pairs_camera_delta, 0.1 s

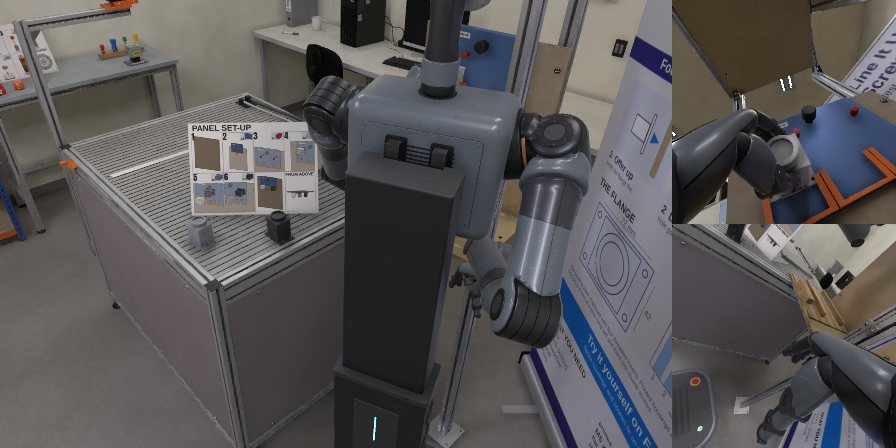R 337 189 1321, 0 83 56, -26 -54 80, 96, tips 17 -13 122, 29 106 123, 6 107 125, -18 107 121. L 327 -451 1566, 93 -19 32, -3 81 58, 46, tips 17 -14 124, 26 -77 125, 6 -77 125, -14 -42 57. Base. Camera 1854, 0 -82 -57

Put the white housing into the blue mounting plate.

R: position x=+0 y=+0 z=+0 | L: position x=+0 y=+17 z=+12 rotation rx=-1.4 ry=+0.7 rz=-1.1 grip=-15 thumb thumb_x=+4 thumb_y=-35 thumb_z=-9 index index_x=-1 index_y=+18 index_z=-3 middle middle_x=+0 middle_y=+17 middle_z=-5 ring ring_x=+0 ring_y=+0 ring_z=+0 | base forward=+0 left=+0 turn_left=+0.0
